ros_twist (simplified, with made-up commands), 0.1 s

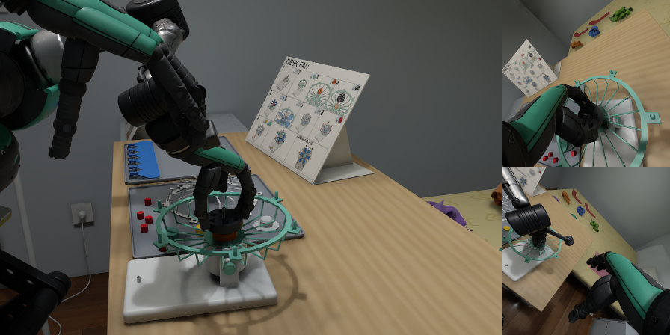R 420 -239 322, 0 0 -100, 91 42 0, 96, tips 15 -12 123, 21 106 124, 4 106 125, -13 107 122, -28 104 102. L 485 2 124, -2 2 -100, -75 -66 0, 53, tips 15 -13 124, 24 -81 125, 7 -81 125, -10 -43 56, -22 -42 51. Base. Camera 540 -647 442, -2 94 -34, 100 2 -1

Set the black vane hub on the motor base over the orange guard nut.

right_twist: {linear: {x: 0.000, y: 0.000, z: 0.000}, angular: {x: 0.00, y: 0.00, z: 0.00}}
right_gripper: {position: 0.096}
right_thumb: {thumb_x: 0.000, thumb_y: 0.000, thumb_z: 0.000}
right_index: {index_x: 0.000, index_y: 0.000, index_z: 0.000}
right_middle: {middle_x: 0.000, middle_y: 0.000, middle_z: 0.000}
right_ring: {ring_x: 0.000, ring_y: 0.000, ring_z: 0.000}
right_little: {little_x: 0.000, little_y: 0.000, little_z: 0.000}
left_twist: {linear: {x: 0.000, y: 0.000, z: -0.005}, angular: {x: 0.00, y: 0.00, z: 0.00}}
left_gripper: {position: 0.038}
left_thumb: {thumb_x: 0.000, thumb_y: 0.000, thumb_z: 0.000}
left_index: {index_x: 0.000, index_y: 0.000, index_z: 0.000}
left_middle: {middle_x: 0.000, middle_y: 0.000, middle_z: 0.000}
left_ring: {ring_x: 0.000, ring_y: 0.000, ring_z: 0.000}
left_little: {little_x: 0.000, little_y: 0.000, little_z: 0.000}
cmd_vel: {linear: {x: 0.000, y: 0.000}, angular: {z: 0.00}}
